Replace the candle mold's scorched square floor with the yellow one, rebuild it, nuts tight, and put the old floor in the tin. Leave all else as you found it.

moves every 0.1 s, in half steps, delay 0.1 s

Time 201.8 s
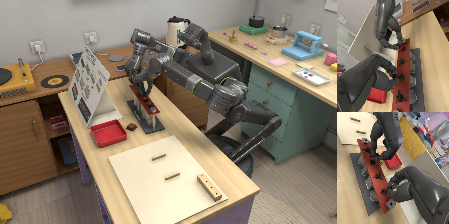C536 R457685573500600500454500411007t514536624i523559625m506558625r490543556l478541551e458661666 L470685544500600500581500441008t516466624i524444625m507442625r490457556l478458551e551659482

R504510499 L502512499
R504510499 L502512499
R502510499 L504510501
R502512501 L504512501
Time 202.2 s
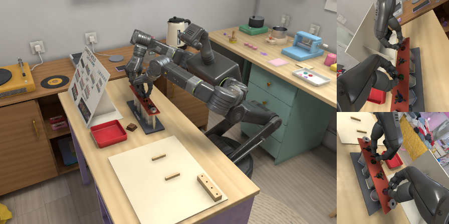C536 R457687573500600500454500411007t514536624i523559625m506558625r490543556l478541551e458662666 L470687544500600500581500441008t516466624i524444625m507442625r490457556l478458551e551660482

R505512503 L502512501
R505512503 L503512503
R503510503 L503510503
R503510503 L505510503
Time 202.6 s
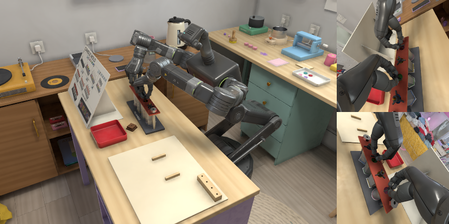C536 R458689574500600500454500411007t514536624i523559625m506558625r490543556l478541551e457663667 L470690545500600500581500441008t516466624i524444625m507442625r490457556l478458551e551661482

R504510501 L505510503
R504510499 L504512501
R504510499 L502512499t500494498
R502510499t500509497i500495498m500494497 L502510499
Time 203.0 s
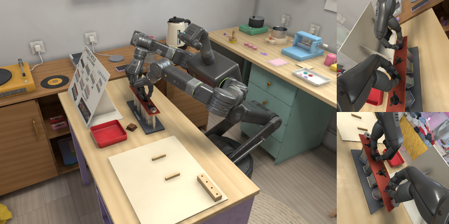C536 R458691575500600500454500411007t514536624i523559625m506558625r490543556l478541551e457665668 L470692546500600500581500441008t516466624i524444625m507442625r490457556l478458551e551662481

R502508499 L502508499
hold
L503502497
hold
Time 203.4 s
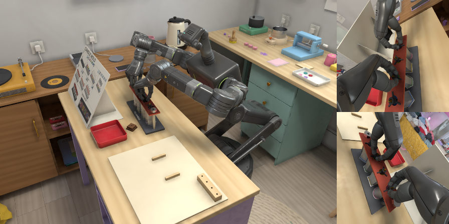C536 R458693575500600500454500411007t514536624i524558624m506558625r490543556l478541551e457665669 L470693546500600500581500441008t515466624i524444625m507442625r490457556l478458551e551662481

hold
Rt501507498i499497499m500496498 Lt502495499i499503499
Rt500503500i500499500m500499500 Lt501498500i500501500m500501500
Rt500499500i500501500m500501500 Lt500501500i500499500m500499500
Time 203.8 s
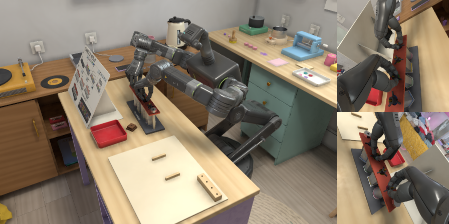C536 R458693575500600500454500411007t515536624i524558624m506558625r490543556l478541551e457665669 L470693545500600500581500441008t515466624i524444625m507442625r490457556l478458551e551662481

Rt500499500i500501500m500501500 Lt500501500i500499500m500498500
Rt500498500i500502500m500502500 Lt500502500i500498500m500497500
Rt500498500i500503500m500502500 Lt500502500i500497500m500497500
Rt500494500i500507500m500507500r500499501l500499501 Lt500506500i500493500m500494500r500501501l500501501
